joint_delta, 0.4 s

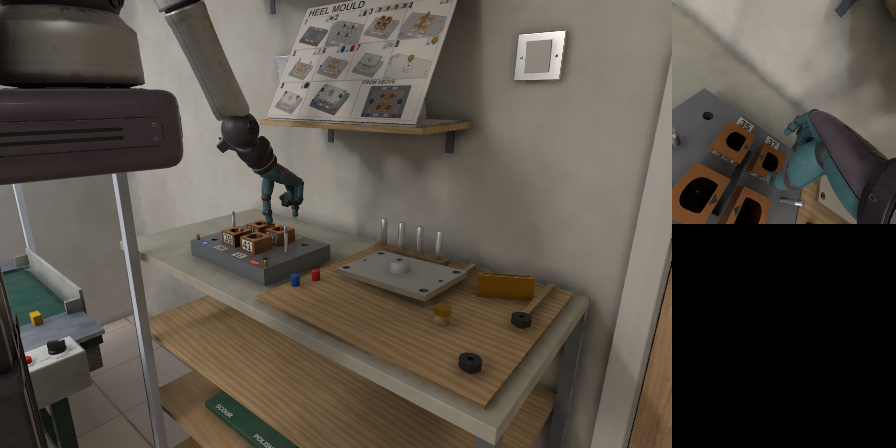R joints -57 66 -19 100 26 -15 13, 481 306 104, 0 -2 -100, 98 21 0, 44, tips 15 7 125, 15 89 126, 6 44 75, -10 40 66, -22 39 60. Torso joints 875. Base. Camera -9 -557 380, 58 76 -29, 80 -60 -1

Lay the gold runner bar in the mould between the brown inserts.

R770487611538243403480476t500517500i500482500m500500500r500500500l500500500 B500500500
